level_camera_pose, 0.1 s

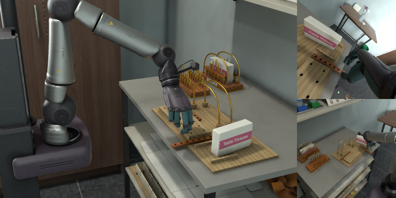R 107 591 1108, 0 100 0, 37 0 -93, 30, tips 15 24 124, 23 70 125, 6 70 126, -10 40 66, -22 39 60. Base. Camera 668, 0 41 91, 100 0 0
R527648527500600500537500407030t500500500i500500500m500500500r500500500l500500500 B500500500

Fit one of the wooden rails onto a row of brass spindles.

R527653527500600500537500407031m500501499
